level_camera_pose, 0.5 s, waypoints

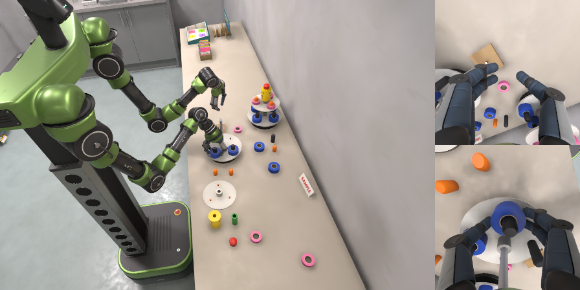R -83 978 863, -1 100 1, -92 -2 40, 48, tips 0 -32 145, 12 33 147, -12 32 147. L -57 912 1148, 0 100 0, 58 0 81, 30, tips 0 24 145, 12 -24 147, -12 -24 147. Base. Camera 1044, -5 73 68, 100 7 0
R479745466499600501408498540048t500500500i500500500m500500500 L486728537500600500558500581030t500500500i500500500m500500500 B500500500

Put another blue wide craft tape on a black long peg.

R486745463499600501406499535033t500511498i500491499m500492499 L486728537500600500558500581031
